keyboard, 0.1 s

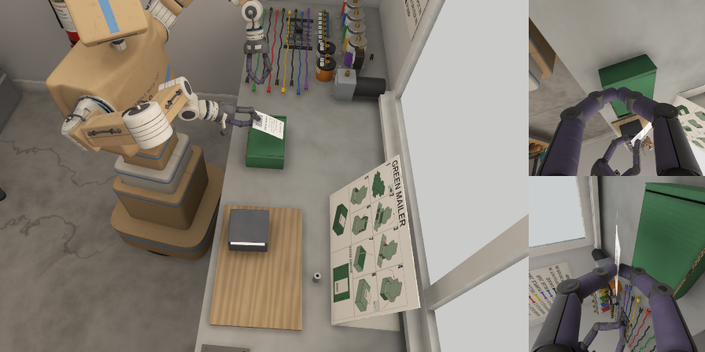R -13 929 822, 87 46 19, -47 88 3, 0, tips 0 -6 145, 0 6 146. L -1 944 1024, 12 89 -45, 94 -24 -23, 0, tips 0 7 145, 0 -6 146. Base. Camera 1101, 1 84 54, 100 -2 0

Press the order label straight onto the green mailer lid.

R> d1 f12 s1 L> d7 f4 s19 q1
